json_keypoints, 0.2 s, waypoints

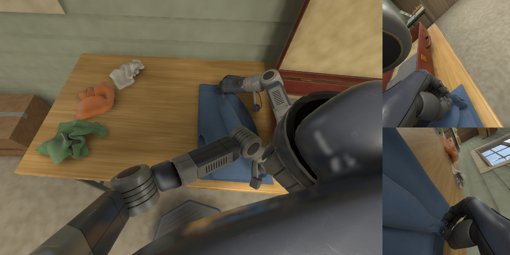R 512 -444 842, 46 -11 -88, 54 82 18, 0, tips 17 45 121, 21 59 125, 4 57 124, -13 53 122, -27 55 109. L 125 -354 858, -2 -3 -100, 52 85 -3, 0, tips 17 -46 121, 19 -60 126, 4 -52 124, -13 -50 122, -27 -52 109. Base. Head -29 60. Camera 91 -35 1499, 43 -24 -87, -48 -88 0
{"right": {"points": [456.8, -431.0, 947.4, 507.0, -452.0, 840.0, 517.9, -435.6, 843.7], "thumb": [17.0, 45.4, 121.5], "index": [21.2, 59.3, 125.4], "middle": [4.3, 57.3, 124.4], "ring": [-12.6, 52.9, 122.1], "little": [-27.1, 55.3, 109.4]}, "left": {"points": [128.2, -350.7, 978.4, 130.6, -345.3, 858.1, 120.1, -362.3, 858.8], "thumb": [17.0, -46.2, 121.3], "index": [18.9, -59.8, 126.5], "middle": [3.8, -51.8, 123.8], "ring": [-12.6, -49.8, 122.0], "little": [-27.3, -51.5, 108.9]}, "base": [0.0, 0.0, 0.000], "head": [-0.497, 1.051]}

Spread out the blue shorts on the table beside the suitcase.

{"right": {"points": [454.9, -431.3, 939.2, 506.4, -452.5, 832.4, 517.0, -436.0, 836.2], "thumb": [18.1, 64.3, 112.2], "index": [20.1, 42.5, 118.7], "middle": [4.1, 51.4, 121.6], "ring": [-12.6, 53.2, 122.0], "little": [-27.5, 55.7, 109.4]}, "left": {"points": [124.4, -354.1, 963.3, 128.7, -347.3, 843.1, 118.1, -364.3, 843.5], "thumb": [18.5, -65.3, 111.6], "index": [19.9, -39.7, 118.5], "middle": [4.4, -46.8, 121.2], "ring": [-12.6, -49.7, 122.0], "little": [-27.2, -51.5, 109.0]}, "base": [-0.2, 0.0, 0.000], "head": [-0.496, 1.052]}
